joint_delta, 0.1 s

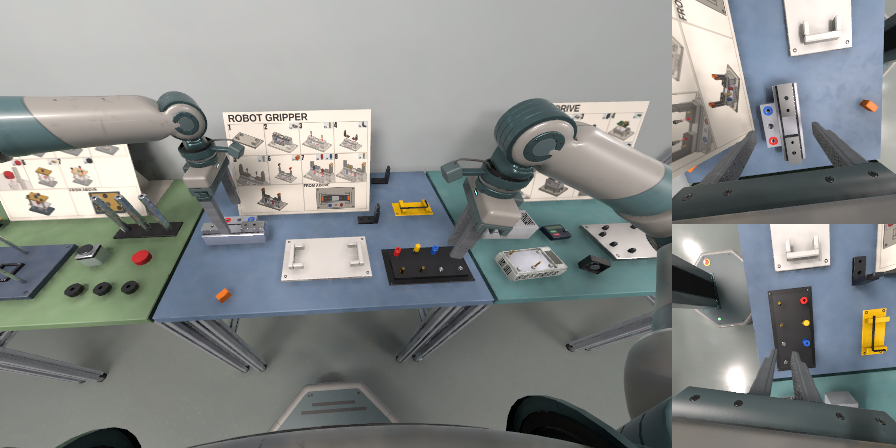R joints 74 58 -56 137 99 -110 3, 416 -289 117, 0 0 -100, 97 -25 0, 26. L joints 107 46 -108 108 99 -81 149, 582 258 86, 0 0 -100, -100 0 0, 102. Torso joints 645. Base. Camera 134 -5 519, 67 -4 -74, -6 -100 0

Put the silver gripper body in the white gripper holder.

L493500497501493506502500 B500500500
